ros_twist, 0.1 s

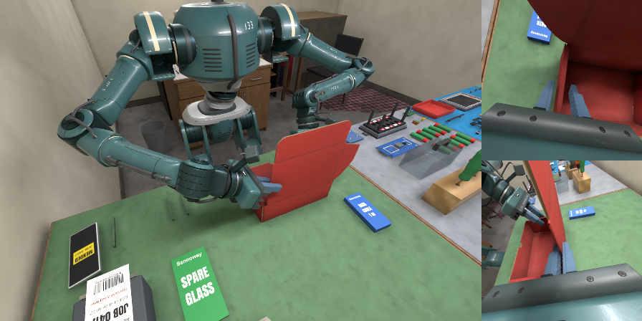R 501 -56 944, -1 87 -50, 100 1 0, 6. L 420 147 870, 52 -6 -85, -8 -100 3, 30. Base. Camera 797 -278 1330, -70 32 -64, 42 91 -1

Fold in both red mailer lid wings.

right_twist: {linear: {x: 0.000, y: 0.000, z: 0.000}, angular: {x: 0.00, y: 0.00, z: 0.00}}
right_gripper: {position: 0.004}
left_twist: {linear: {x: 0.009, y: 0.078, z: 0.091}, angular: {x: -0.26, y: 0.03, z: -1.10}}
left_gripper: {position: 0.052}
cmd_vel: {linear: {x: 0.000, y: 0.000}, angular: {z: 0.00}}
